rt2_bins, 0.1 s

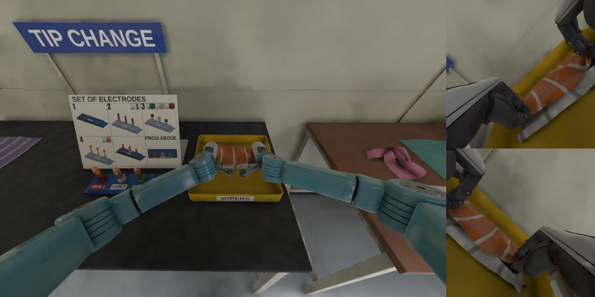R 632 -134 33, 39 0 -92, 92 -1 39, 0, tips 15 38 124, 21 51 125, 4 49 124. L 634 42 31, 39 0 -92, -92 1 -39, 0, tips 15 -36 124, 21 -48 125, 4 -50 124. Base. Head 0 43. Camera 156 0 536, 73 0 -68, 0 -100 0

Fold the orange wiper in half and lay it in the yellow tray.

0 127 128 129 128 128 128 254 128 127 128 129 129 129 128 128 128 127 129 129 128 128 128 255 128 128 128 128 128 128 128 128 128 128 128 128 128 128
